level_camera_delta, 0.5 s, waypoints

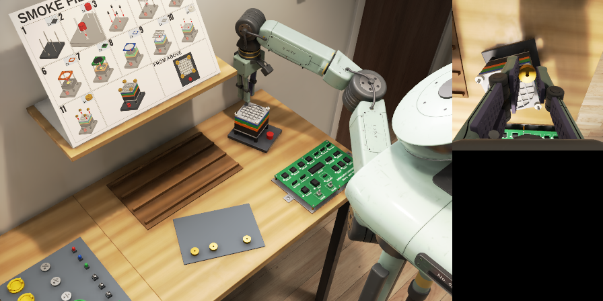R 74 1032 1263, 0 100 1, 70 -1 71, 20. Base. Camera 1164, 0 71 70, 100 -1 0

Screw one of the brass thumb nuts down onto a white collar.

R501506500500540500494
